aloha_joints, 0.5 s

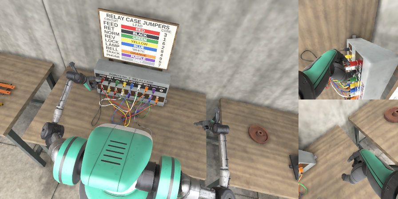R joints -6 64 23 111 73 -75 81, 467 -390 1020, 24 70 -67, 58 -66 -48, 28, tips 15 17 124, 15 76 126, 7 44 74, -10 40 66, -22 39 60. L joints 43 44 -12 87 67 -85 136, 613 304 1058, 63 -73 -27, 4 -32 95, 13, tips 15 -29 124, 14 -69 126, 6 -43 72, -10 -40 64, -21 -39 57. Torso joints 297. Base. Camera -197 -78 2055, 60 2 -80, 18 -98 11
[0.752, 0.765, -0.207, 1.521, 1.176, -1.488, 2.378, 0.13, 0.015, -0.029, 0.124, 0.014, -0.069, 0.126, 0.006, -0.043, 0.072, -0.010, -0.040, 0.064, -0.021, -0.039, 0.057, -0.111, 1.117, 0.400, 1.934, 1.278, -1.301, 1.408, 0.29, 0.015, 0.017, 0.124, 0.015, 0.076, 0.126, 0.007, 0.044, 0.074, -0.010, 0.040, 0.066, -0.022, 0.039, 0.060, 0.297, 0.000, 0.000, 0.000]

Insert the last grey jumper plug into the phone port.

[0.548, 0.933, -0.035, 1.748, 1.310, -1.536, 2.402, 0.28, 0.015, -0.018, 0.124, 0.015, -0.076, 0.125, 0.006, -0.043, 0.074, -0.010, -0.040, 0.066, -0.021, -0.039, 0.059, -0.108, 1.118, 0.395, 1.930, 1.279, -1.299, 1.406, 0.29, 0.015, 0.017, 0.124, 0.015, 0.076, 0.126, 0.007, 0.044, 0.075, -0.010, 0.040, 0.066, -0.021, 0.039, 0.059, 0.297, 0.001, 0.000, -0.001]
